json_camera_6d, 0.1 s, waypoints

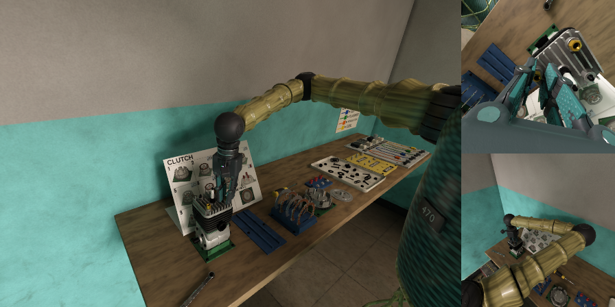R -14 135 710, -4 91 42, -93 -19 32, 18. Base. Camera 642, 4 -91 -41
{"arm": {"position": [-0.014, 0.135, 0.710], "rotation": [-0.370, 0.374, -0.850, -0.928, -0.190, 0.321], "gripper": 0.018}, "base": [0.000, 0.000, 0.000]}

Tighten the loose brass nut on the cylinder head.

{"arm": {"position": [-0.014, 0.131, 0.708], "rotation": [0.039, 0.418, -0.908, -0.998, -0.022, -0.053], "gripper": 0.018}, "base": [0.000, 0.000, 0.000]}
